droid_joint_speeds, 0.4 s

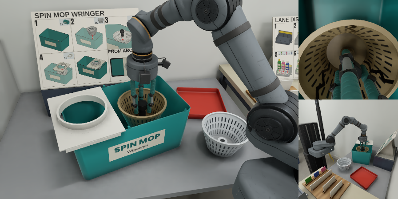R joints -38 -4 35 88 -18 67 -126, 489 370 149, 0 0 -100, 51 86 0, 38. Torso joints 672. Camera -190 466 691, 79 -14 -59, -16 -99 2

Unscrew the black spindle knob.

[0.02, -0.02, 0.00, 0.00, 0.01, 0.01, -0.03, 0.59, 0.000]
